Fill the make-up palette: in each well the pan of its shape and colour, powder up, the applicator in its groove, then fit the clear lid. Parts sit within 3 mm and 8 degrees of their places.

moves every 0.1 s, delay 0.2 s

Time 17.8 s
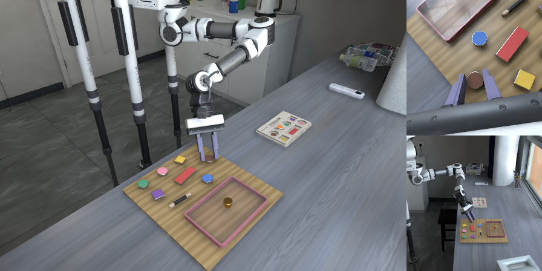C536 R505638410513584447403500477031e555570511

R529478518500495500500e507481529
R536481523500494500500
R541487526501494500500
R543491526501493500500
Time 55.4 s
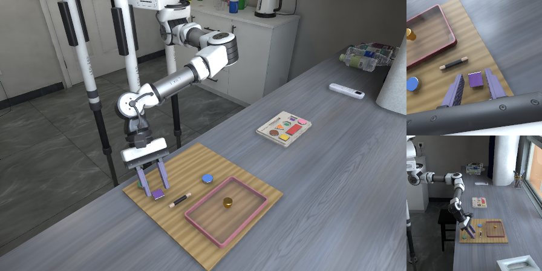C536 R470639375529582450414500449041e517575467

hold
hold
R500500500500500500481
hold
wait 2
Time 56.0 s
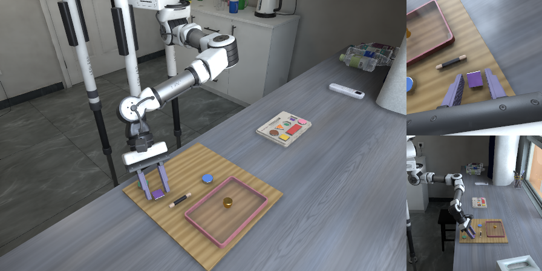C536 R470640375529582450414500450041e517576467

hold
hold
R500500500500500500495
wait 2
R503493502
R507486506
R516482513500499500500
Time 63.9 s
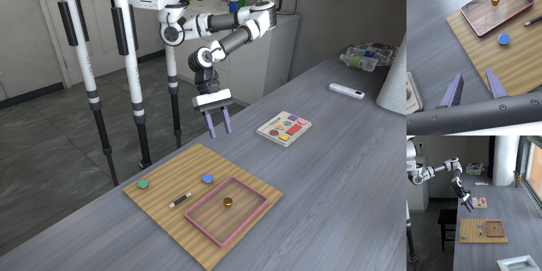C536 R511625419524582448409500457044e556561520

R454501469500507500500
R453502469500506500500
R453503470499506501500
R453504470499507501500
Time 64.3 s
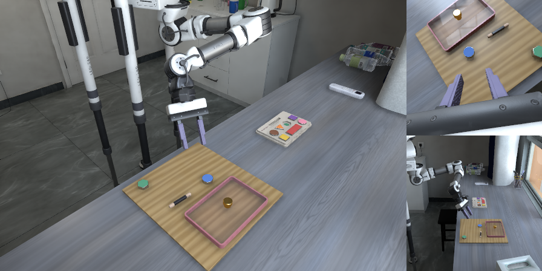C536 R488626404519582446405501468044e545562495

R454505470500507500500
R456506471500506500500
R461508475500505500500
R468510479499505500500
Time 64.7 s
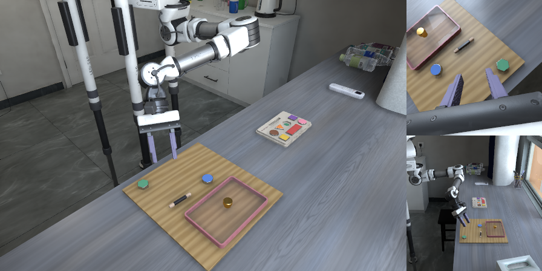C536 R471628393514582445403500476044e535565483

R478511485
R488511492500502500500
R495506497
hold
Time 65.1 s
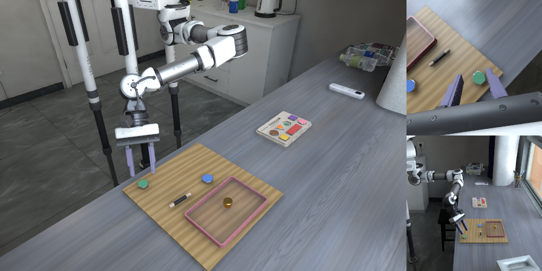C536 R458633385511582444402501482044e523570472

R500500500
hold
R500501500
R500507499
R500514498500500501500
R500516498
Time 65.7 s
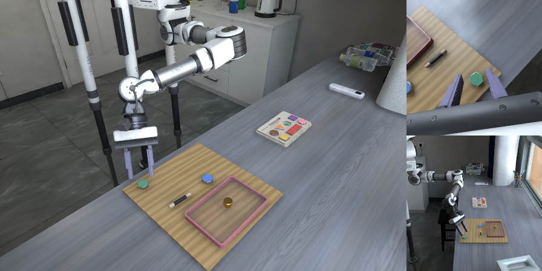C536 R458634385511582444402500482044e523571472

R501515499
R500509500
hold
hold
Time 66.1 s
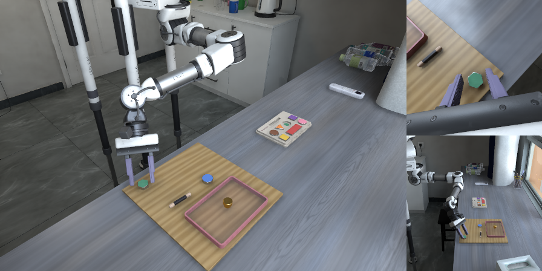C536 R458640384510582444402500482044e523574471

hold
R500500500500500500480
hold
hold
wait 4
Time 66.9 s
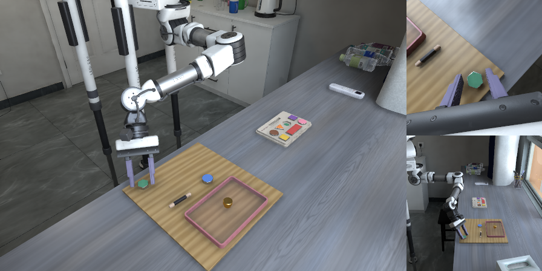C536 R458640384510582444402500482044e523574471

hold
hold
R500500500500500500495
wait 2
R503493502500499500500
R507486505e504488504
R515483510500498500500
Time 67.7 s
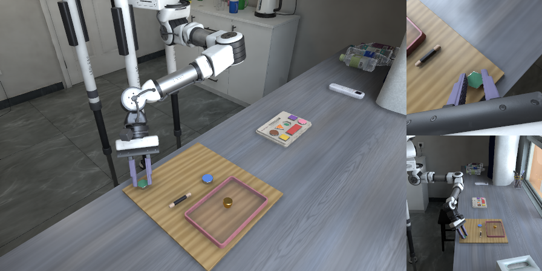C536 R458640384510582444402500482028e523574471

R524482515500496500500
R533484521500495500500
R539486525500495499500
R542489527500494500500
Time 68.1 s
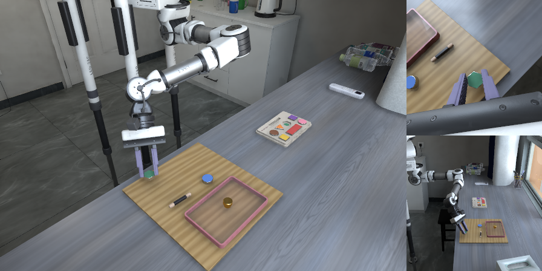C536 R466633389512582444403499477028e531568479

R544491528500493500500
R544492528501493500500
R544494529501493500500
R544496529500493500500e522491539
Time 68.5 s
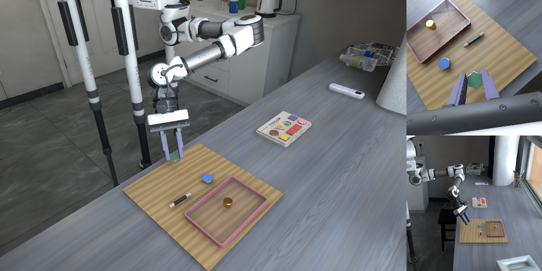C536 R482628400517582445405499470028e541565490

R544496528500494499500
R544497528501494499500
R545498529501493500500
R545499529500493500500
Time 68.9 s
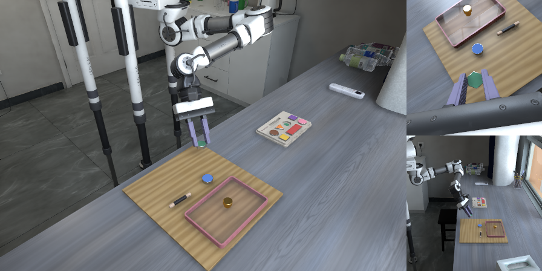C536 R504625413523582447408500460028e553561511

R544500529500493500500
R544500529500493500500
R544501528500494500500e506496544
R544502528501494500500
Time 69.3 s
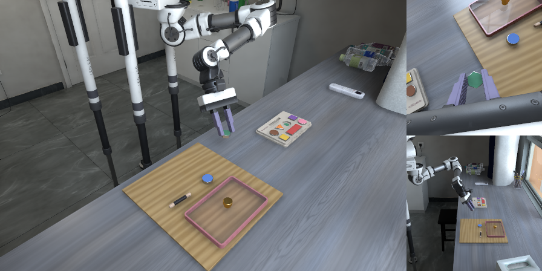C536 R521625424527582450413500452028e558561526

R544502529501493500500
R544503529500493500500
R544504529500493500500
R544505529500493500500
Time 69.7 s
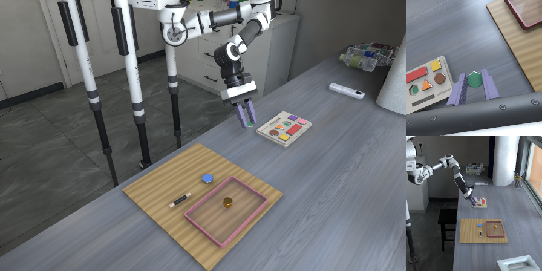C536 R543626438533582453418500442028e560560550

R544506529500493500500e495501535
R543508528500494499500
R541510526500494499500
R535512523500495500500
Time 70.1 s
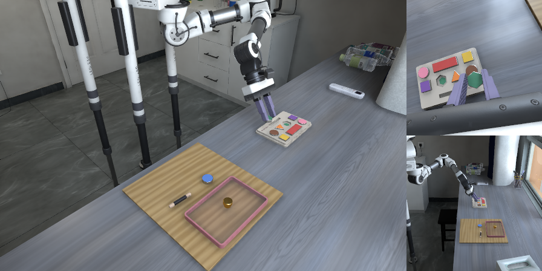C536 R562628451537582457425499434028e558562565

R528512519500496500500
R518513512500497500500
R510512506500498500500
R505507503
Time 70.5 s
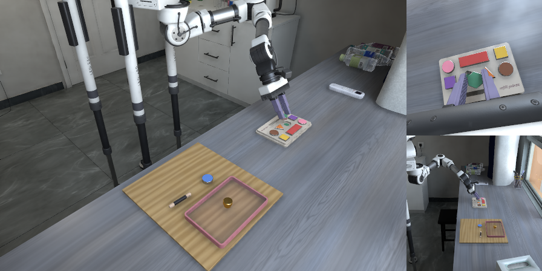C536 R575633459540582459429500430028e557564572

hold
hold
hold
R500501499
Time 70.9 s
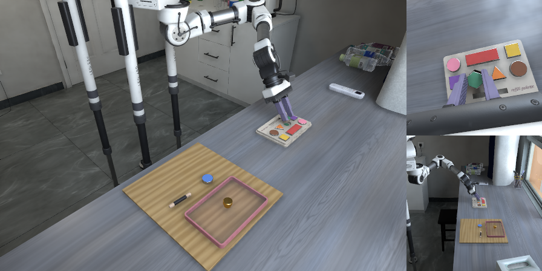C536 R578636461541582460430500428028e557567573

R501503498
R502504497
R503504496
R502503497
R500503499500501500500
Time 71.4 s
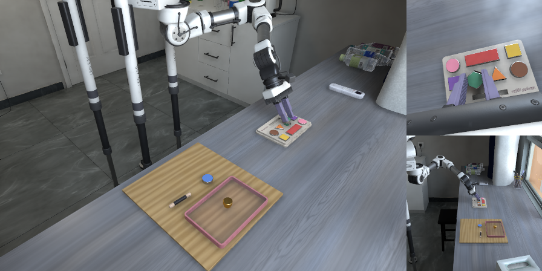C536 R578637460541582460430500428028e557568572

R500503500
R500503500
R500503500
R500503500
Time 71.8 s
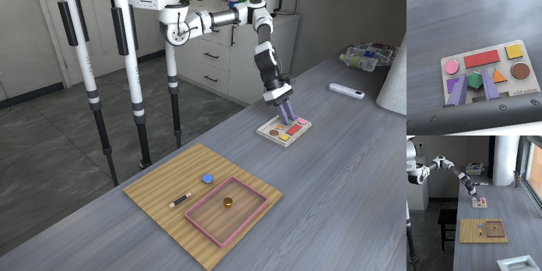C536 R579638460540582460430500429028e557568572

R500502500
hold
hold
R500500500500500500510
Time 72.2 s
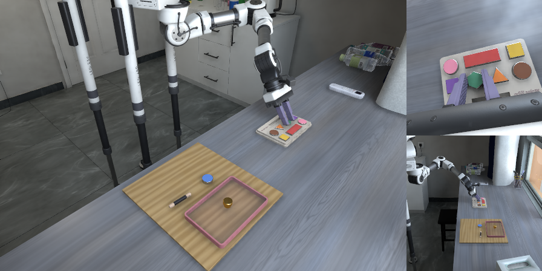C536 R579640460540582460430500429028e558569572

R500500500500500500508
hold
hold
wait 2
R500497500
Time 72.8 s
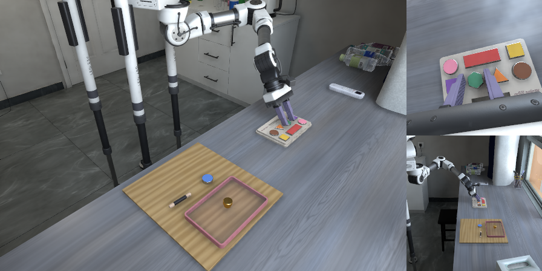C536 R579640460540582460430500429036e558569572

R500489500
R500487500e498488500
R499492500
hold
hold
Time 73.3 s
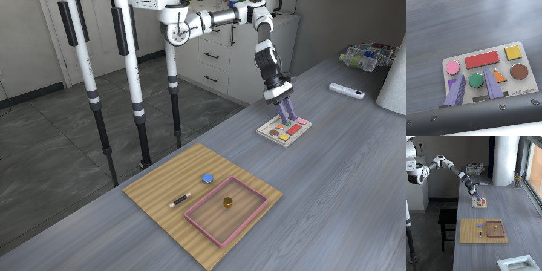C536 R579636460540582460430500429036e557566572

R497495497500500500539
R493490493
R485488486
R478488479
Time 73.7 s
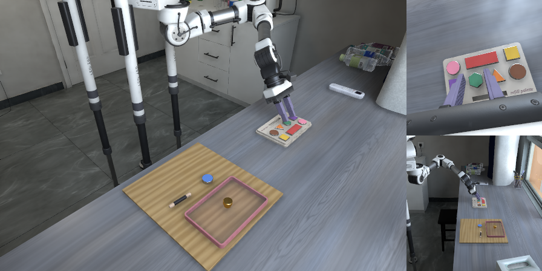C536 R578634459540582459429500429036e557564571

R472489472500501500500
R467491468
R464492466500501500500
R463493465
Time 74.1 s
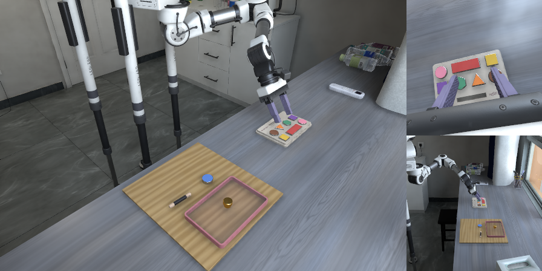C536 R567629449540582459429500430075e559563559

R463495465500501500500e501496455
R463496465500502500500e498495454
R464497464
R463497464500501500500
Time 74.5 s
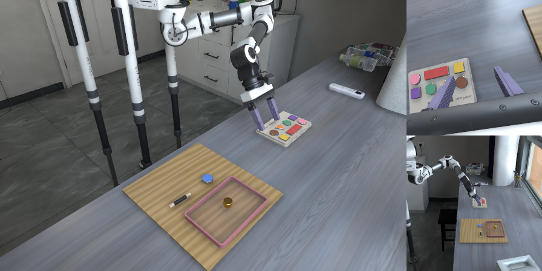C536 R551626434539582459428500431075e560561539

R463498465
R463498465499501500500
R463499465499502500500
R463500465
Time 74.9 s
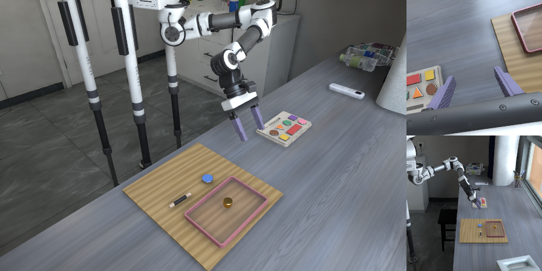C536 R535625418539582458427500432075e556562518

R463500464500501500500
R463501464
R462501465500502500500
R463502465
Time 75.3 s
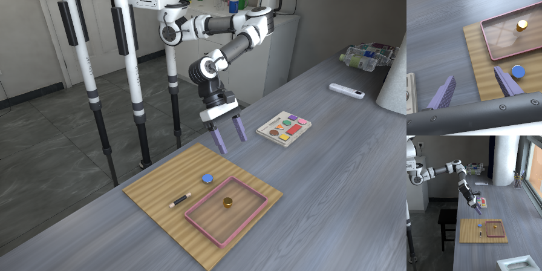C536 R521625405538582458426500433075e550563504

R463503465
R463504465499501500500
R463505466499502500500
R465507467
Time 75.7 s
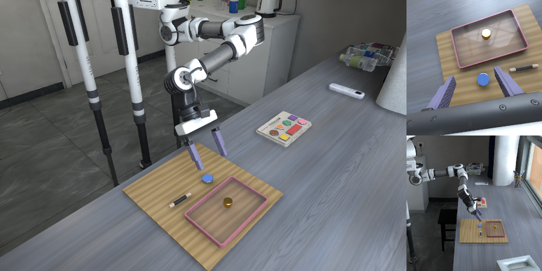C536 R504627390537582458425500434075e538566486

R470509471
R477510477
R485510485499501500500
R491510491
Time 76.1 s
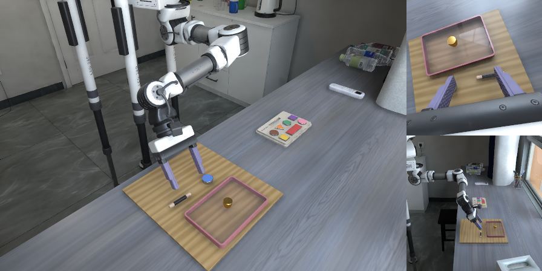C536 R489630376537582457424500435075e524570472

R496507496
hold
hold
hold
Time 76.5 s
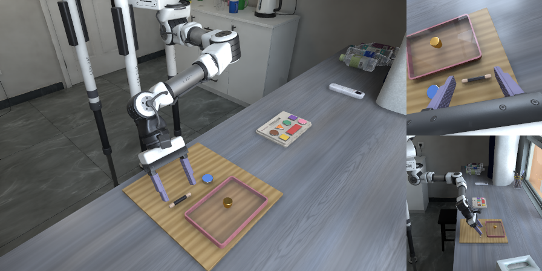C536 R485634371537582456423500436075e518573468

R502507499
R503513498
R502516499
R501514499
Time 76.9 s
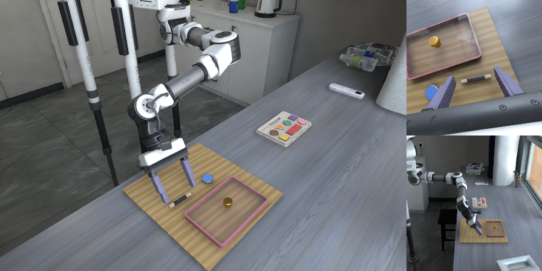C536 R485636371537582456423500436075e518573468

R500509499
R500503500
hold
hold
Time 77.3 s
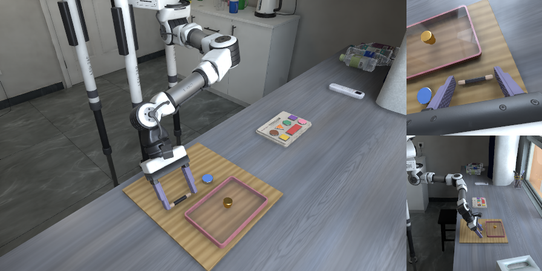C536 R485641371537582456423500436075e518576468

R500500500500501500491
hold
hold
hold
hold
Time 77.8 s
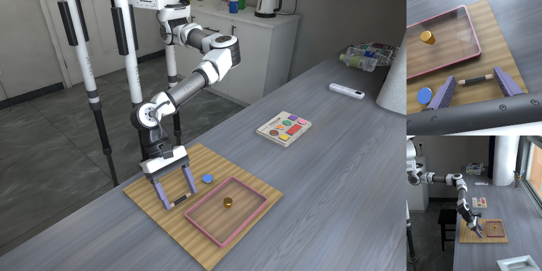C536 R485641371536582455423500437069e519576468

hold
R502493502501499500496
R505485506
R512481515
R520480523e525482519
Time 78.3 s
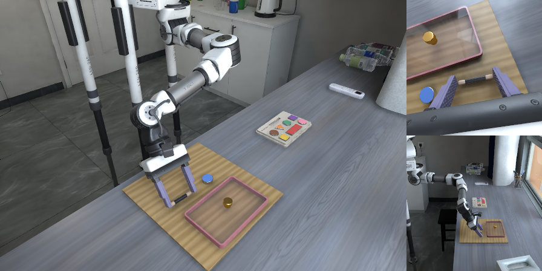C536 R486639371537582456423500436069e519576468

R528482531500499500500
R532485537
R535489540500498500500
R536491541
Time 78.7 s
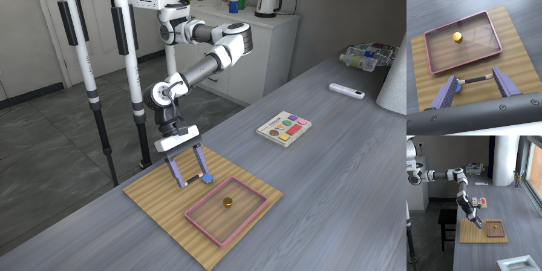C536 R496630382537582456424500436069e529569476

R536493541501498499500
R536495541
R536497541501499500500
R536497542
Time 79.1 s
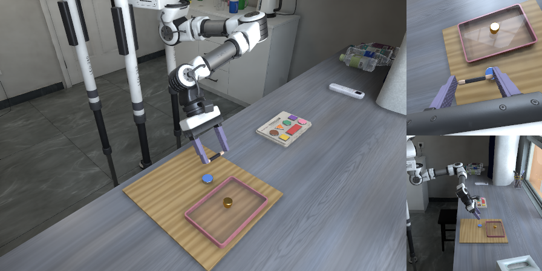C536 R511627400538582457425500434069e544564493

R536498542500498500500e520491549
R536500541
R536501541501498500500
R536501541
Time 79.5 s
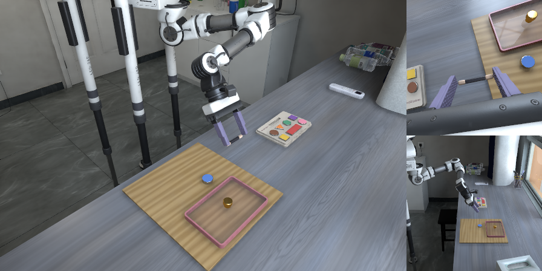C536 R529625420539582457426500432069e556560519

R536502541500499500500
R536503541500498500500
R535505541
R535507541501499500500e498499553
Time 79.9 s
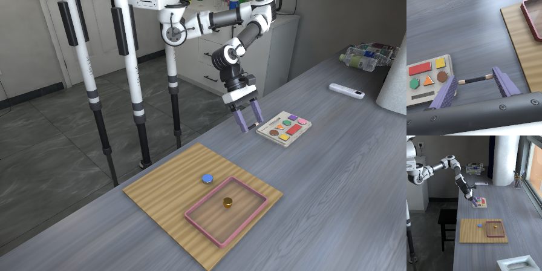C536 R545626438540582458428500431069e560560543

R535509541501499500500e494499550
R534510539500498500500
R529513534
R523514527500499500500
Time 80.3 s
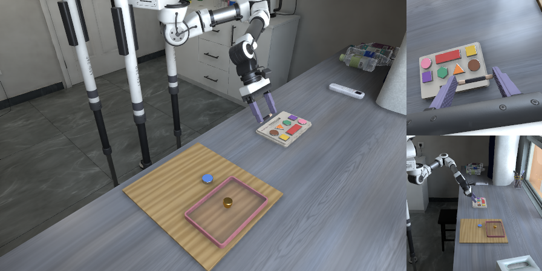C536 R558629453540582460429500430069e559560560

R515514517
R509513509
R504508504
hold
